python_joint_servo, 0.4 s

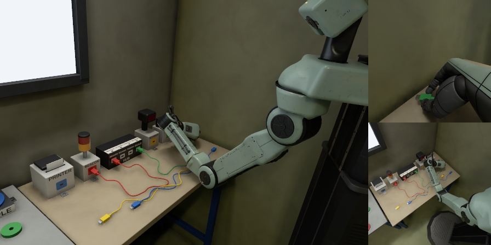R joints 39 32 81 -59 -99 129, 435 -567 42, 12 -73 -67, -99 -17 2, 4, tips 20 39 148, 21 71 150, 8 53 77, -13 51 68. Torso joints 511. Base. Camera 283 722 666, 14 -91 -40, -98 -19 10
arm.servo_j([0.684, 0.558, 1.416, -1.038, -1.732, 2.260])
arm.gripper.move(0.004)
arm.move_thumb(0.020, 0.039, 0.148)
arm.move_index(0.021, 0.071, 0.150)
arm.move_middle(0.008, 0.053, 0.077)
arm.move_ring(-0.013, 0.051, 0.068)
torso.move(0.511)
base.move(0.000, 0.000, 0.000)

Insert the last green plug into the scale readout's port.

arm.servo_j([0.676, 0.431, 1.690, -0.955, -1.637, 2.020])
arm.gripper.move(0.000)
arm.move_thumb(0.021, 0.045, 0.146)
arm.move_index(0.022, 0.065, 0.148)
arm.move_middle(0.008, 0.054, 0.076)
arm.move_ring(-0.013, 0.051, 0.067)
